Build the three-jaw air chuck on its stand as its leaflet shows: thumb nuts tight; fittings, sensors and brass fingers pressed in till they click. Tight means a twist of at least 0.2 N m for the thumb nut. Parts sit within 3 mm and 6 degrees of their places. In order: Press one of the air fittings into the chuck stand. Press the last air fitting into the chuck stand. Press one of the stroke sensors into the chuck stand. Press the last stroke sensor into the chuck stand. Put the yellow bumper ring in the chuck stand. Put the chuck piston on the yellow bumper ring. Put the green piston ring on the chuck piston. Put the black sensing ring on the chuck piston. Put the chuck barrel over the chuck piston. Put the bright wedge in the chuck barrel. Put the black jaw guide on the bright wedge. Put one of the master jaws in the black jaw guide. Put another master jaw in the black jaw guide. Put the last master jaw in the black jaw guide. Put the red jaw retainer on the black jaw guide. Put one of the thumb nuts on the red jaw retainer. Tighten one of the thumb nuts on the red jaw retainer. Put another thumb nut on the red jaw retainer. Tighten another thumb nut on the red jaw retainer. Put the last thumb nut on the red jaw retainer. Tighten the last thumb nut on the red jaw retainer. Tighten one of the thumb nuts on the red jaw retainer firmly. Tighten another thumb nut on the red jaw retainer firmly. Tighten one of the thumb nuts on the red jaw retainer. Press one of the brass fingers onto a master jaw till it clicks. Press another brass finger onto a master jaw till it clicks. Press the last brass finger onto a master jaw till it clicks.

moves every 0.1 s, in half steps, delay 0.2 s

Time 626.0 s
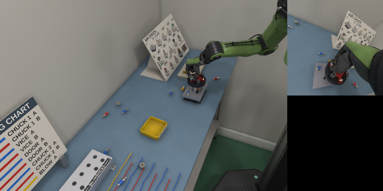C540 R554689504498600499441500581014t517527624i515567626m507545574r490541567e641649507

Rt483506500i515495500
Rt486508499i513492499
Rt494509499i505492499
Rt503510499i498491498
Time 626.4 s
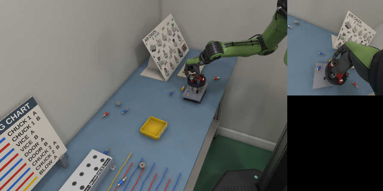C540 R554689504498600499441500581015t506527625i525568626m507545574r490541567e641649507

Rt508511499i494490498
Rt509507500
Rt509506500i496495499
Rt509505499
